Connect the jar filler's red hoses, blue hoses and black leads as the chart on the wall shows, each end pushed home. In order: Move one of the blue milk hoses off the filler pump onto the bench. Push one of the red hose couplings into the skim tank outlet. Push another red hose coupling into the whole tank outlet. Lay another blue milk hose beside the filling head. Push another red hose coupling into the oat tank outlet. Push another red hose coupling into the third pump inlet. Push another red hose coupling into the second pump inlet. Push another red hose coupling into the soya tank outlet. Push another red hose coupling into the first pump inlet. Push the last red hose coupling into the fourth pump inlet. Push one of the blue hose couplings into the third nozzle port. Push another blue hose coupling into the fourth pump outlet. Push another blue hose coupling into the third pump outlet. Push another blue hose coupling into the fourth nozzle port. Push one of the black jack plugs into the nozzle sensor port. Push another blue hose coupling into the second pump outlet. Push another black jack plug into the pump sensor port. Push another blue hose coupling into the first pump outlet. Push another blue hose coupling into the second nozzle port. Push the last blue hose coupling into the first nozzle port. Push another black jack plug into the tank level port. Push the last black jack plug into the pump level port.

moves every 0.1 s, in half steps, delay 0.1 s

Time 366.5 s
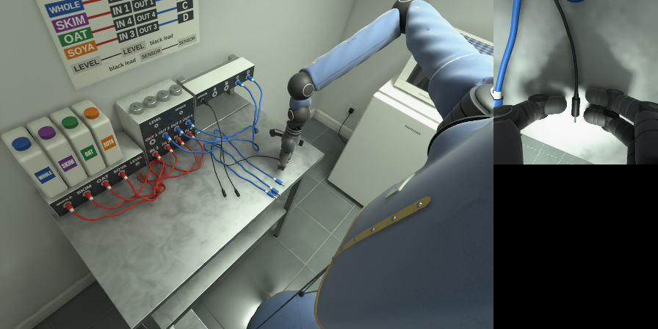C549 R562721443500600499533500594023t500476659i515522660m485522660e643583493

R485500500500490500500t500505500i500495500m500495500
Ri500495500
Rt500503500i500495500m500495500
Rt500503500i500495500m500495500
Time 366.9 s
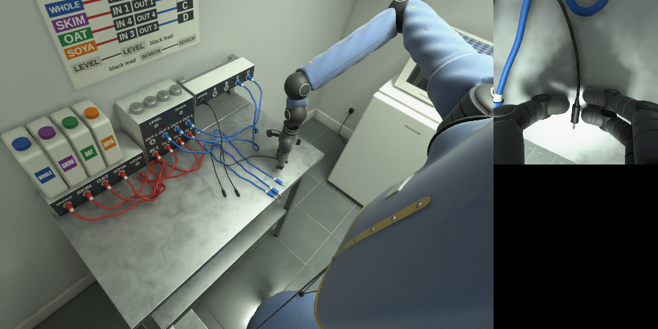C549 R559721444500600500526500596015t500481659i515518660m485518660e640583493

Rt500503500i500495500
Rt500503500i500495500m500496500
Rt500504500i500495500m500496500
Rt500499500i500495500m500501500
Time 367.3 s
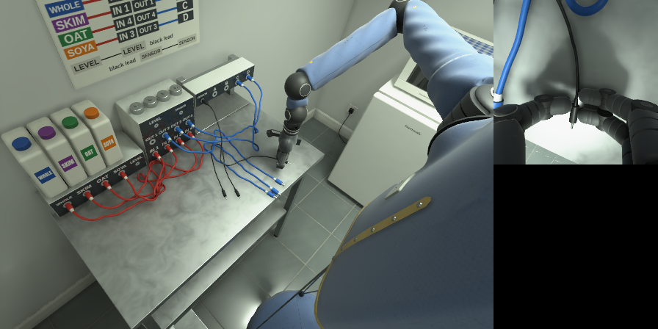C549 R559721444500600500526500596007t500484658i515512660m485513660e640583493

Ri500495500
Ri500495500
Ri500495500
Ri500495500
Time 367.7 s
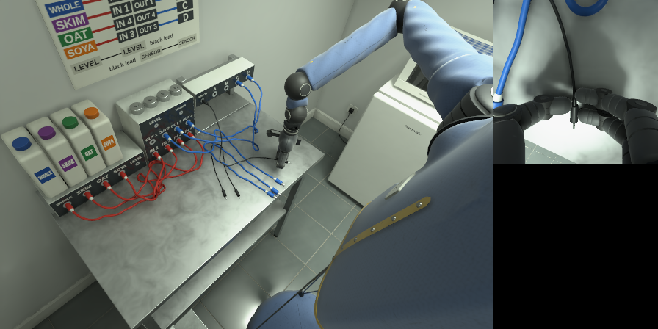C549 R559721444500600500527500596006t500483658i515508660m485514660e640583493

Rt500503499i500499499m500499500
Rt500505498i500499498m500497499
Rt500507497i500498497m500495498
Ri500497498
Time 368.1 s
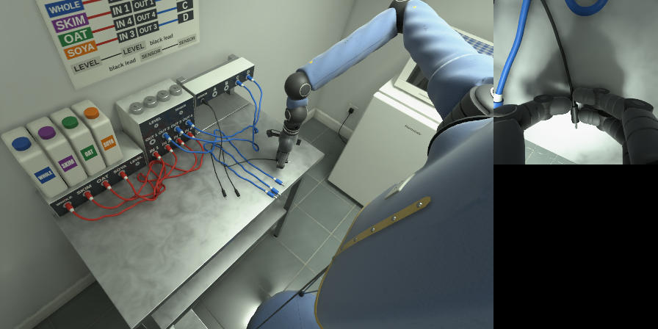C549 R559721444500600500527500596004t500484658i515506660m485514660e640583493

R501498498
hold
Rm500496499
Rt500503499i500498499m500497499
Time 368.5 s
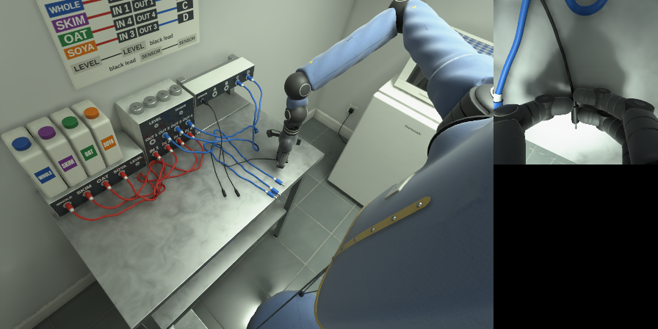C549 R559721444500600500527500596003t500485658i515506659m485514659e640583493

hold
Rt500504499i500497499m500496499
hold
hold
